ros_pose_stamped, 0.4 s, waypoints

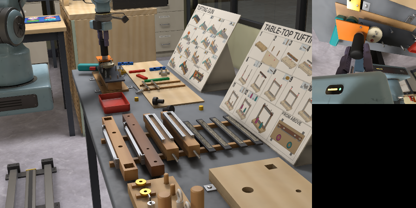R 419 294 898, 1 0 -100, 43 -91 0, 28. Base. Camera 177 -1373 1218, 24 91 -33, 96 -27 -4
pose: {position: {x: 0.4187, y: 0.2939, z: 0.8980}, orientation: {x: 0.976, y: 0.218, z: 0.005, w: 0.001}}
gripper: {position: 0.0283}
base: {forward: 0.0000, left: 0.0000, turn_left: 0.000}

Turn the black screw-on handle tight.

pose: {position: {x: 0.4151, y: 0.2929, z: 0.8970}, orientation: {x: 0.993, y: 0.119, z: 0.005, w: 0.001}}
gripper: {position: 0.0187}
base: {forward: 0.0000, left: 0.0002, turn_left: 0.000}
